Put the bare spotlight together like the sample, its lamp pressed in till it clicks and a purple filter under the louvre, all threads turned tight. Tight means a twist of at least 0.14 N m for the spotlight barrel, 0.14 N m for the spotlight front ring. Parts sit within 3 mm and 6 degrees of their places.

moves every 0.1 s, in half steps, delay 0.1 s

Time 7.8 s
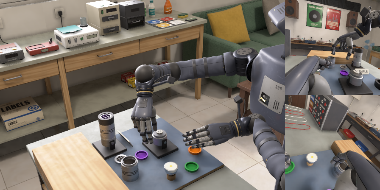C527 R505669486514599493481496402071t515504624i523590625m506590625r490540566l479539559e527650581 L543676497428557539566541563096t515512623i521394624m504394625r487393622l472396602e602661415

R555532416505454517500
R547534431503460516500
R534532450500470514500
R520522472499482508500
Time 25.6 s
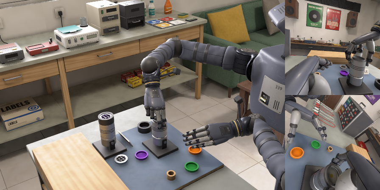C527 R510669513500600501503501400052t514513624i524580625m506580625r490542556l478542550e532629610 L543676497428557539566541563096t515512623i521394624m504394625r487393622l472396602e602661415

R502502502498582500500
R502504502500582500500e506468501
R502504502500582500500e501458484
R502504502500584500500
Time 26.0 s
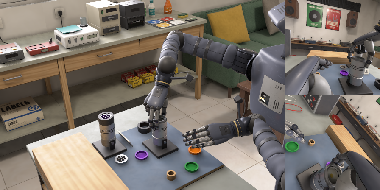C527 R510669513500600500437500422052t514513624i524580625m506580625r490542556l478542550e535618613 L543676497428557539566541563096t515512623i521394624m504394625r487393622l472396602e602661415

R502504502500590500500e489464449
R502504500502598500500
R502504500502604500500
R502504500502606500500e483470401
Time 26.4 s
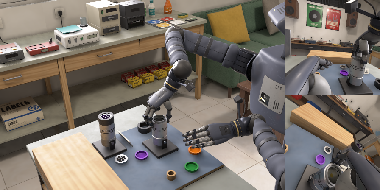C527 R510669513500600499401500484052t514513624i524580625m506581625r490542556l478542550e532611599 L543676497428557539566541563096t515512623i521394624m504394625r487393622l472396602e602661415

R502504502502606500500t504527495i499486498m499486496r499501500
R504504499502606500500e495478397
R504504499502604500500e511458397
R504504499502604500500e524448401
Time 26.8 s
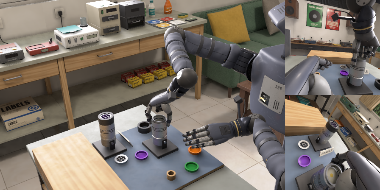C527 R510669513500600499419501559052t515513624i524580625m506580625r490543556l478542550e532604577 L543676498428557539566541563096t515512623i521394624m504394625r487393622l472396602e602661415

R502504500502606500500e528456406
R502502500502606500500e519484420
R502502500502594500500
R502502500502572500500
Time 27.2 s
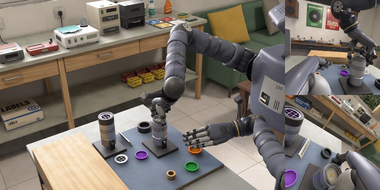C527 R510669513500600500483500599052t516513624i525580625m506580625r489543556l478542550e536600561 L543676497428557539566541563096t515512623i521394624m504394625r487393622l472396602e602661415

R502502500502558500500
R502504500502552498500e509496472
R502502500500540500500e523472468
R502502500500520500500
